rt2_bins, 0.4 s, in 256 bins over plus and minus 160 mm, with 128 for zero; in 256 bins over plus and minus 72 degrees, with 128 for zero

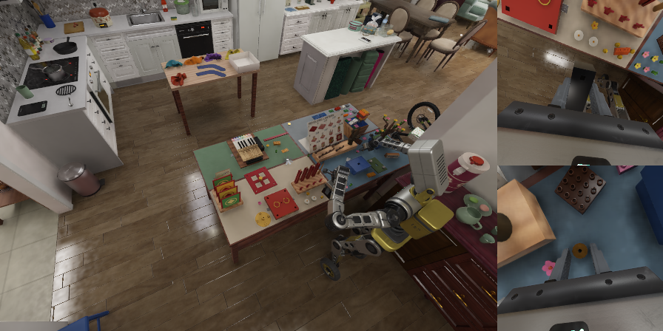R 574 -492 17, 35 -13 -93, -35 -94 0, 36. L 351 271 282, 0 0 -100, 1 -100 0, 36. Base. Camera 76 1074 1407, 50 -33 -80, -52 -85 3

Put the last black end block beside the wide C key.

0 128 128 128 128 128 128 254 128 128 128 128 128 128 255 128 128 128
